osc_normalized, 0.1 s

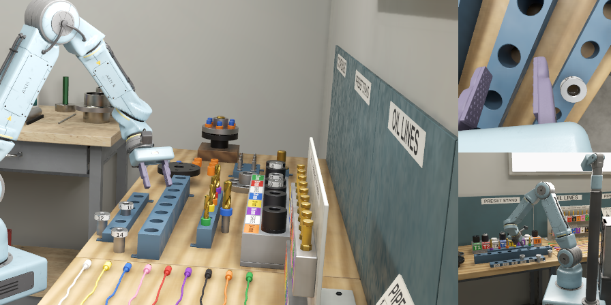R 408 -210 109, -23 -53 -82, -91 41 -1, 47. Base. Camera -975 -1392 563, 81 56 -20, 57 -82 6

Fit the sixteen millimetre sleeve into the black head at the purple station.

[-0.070, 0.124, -0.047, -0.002, -0.002, -0.037, -0.31, 0.000, 0.000, 0.000]
